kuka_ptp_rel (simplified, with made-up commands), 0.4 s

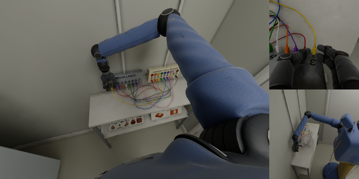R joints 98 22 -114 97 -71 2 80, 781 -68 134, 4 -6 -100, 9 99 -6, 17, tips 0 -21 176, 15 18 178, -15 19 178. Torso joints 843. Base. Head -22 48. Camera 132 -34 797, 62 -25 -75, -37 -93 0

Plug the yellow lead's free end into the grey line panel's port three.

PTP_REL {A1 0.53, A2 1.97, A3 -0.59, A4 9.59, A5 -0.58, A6 -6.82, A7 9.57}
GRIP(18.1)
SET_index({index_x 0.0, index_y 1.2, index_z -0.2})
SET_torso({t1 2.7})
